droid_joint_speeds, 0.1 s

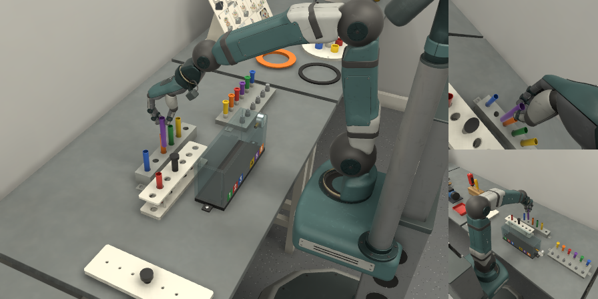R joints -9 1 116 23 0, 551 93 180, 4 1 -100, 99 15 4, 7, tips 15 35 124, 21 59 125, 4 54 125. Torso joints 472. Base. Camera -54 1016 938, 33 -72 -62, -90 -43 2

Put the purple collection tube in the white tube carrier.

[0.15, -0.38, 0.59, -0.14, -0.01, 1.00, 0.000, 0.020, -0.010, -0.004, -0.013, -0.011, 0.000, 0.000, 0.000, 0.000, 0.000, 0.000, 0.00]
